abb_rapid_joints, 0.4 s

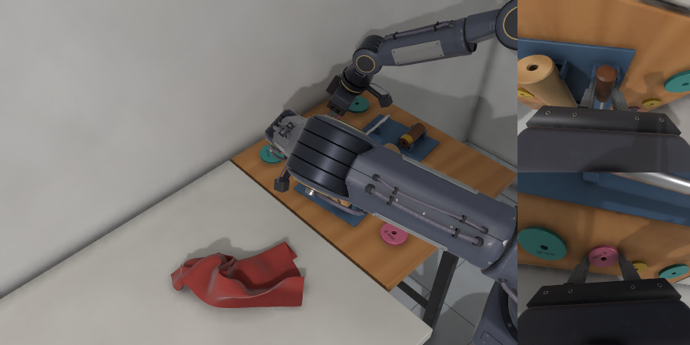R joints -8 82 9 40 -32 41 0, 734 -20 17, 37 17 -91, -42 91 0, 55. L joints 21 63 26 74 -17 44 -79, 591 132 28, 7 -50 -86, 99 15 -1, 27. Torso joints 541. Base. Camera -13 706 869, 59 -39 -71, -61 -79 -7
T_ROB_R: MoveAbsJ [-7.5,81.6,9.3,40.5,-32.1,41.4,-0.3], vmax, fine, tool0;
T_ROB_R: g_MoveTo 54.6;
T_ROB_L: MoveAbsJ [21.5,63.3,25.5,73.9,-17.3,44.2,-79.3], vmax, fine, tool0;
T_ROB_L: g_MoveTo 27.2;
Set_torso [540.8];
Set_base [0.0,0.0,0.0];

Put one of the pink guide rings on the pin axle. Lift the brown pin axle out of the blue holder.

T_ROB_R: MoveAbsJ [-7.7,80.0,9.5,41.5,-31.8,41.8,-0.3], vmax, fine, tool0;
T_ROB_R: g_MoveTo 44.9;
T_ROB_L: MoveAbsJ [21.3,61.8,25.8,74.4,-17.0,45.1,-78.9], vmax, fine, tool0;
T_ROB_L: g_MoveTo 0.0;
Set_base [0.2,0.3,0.0];
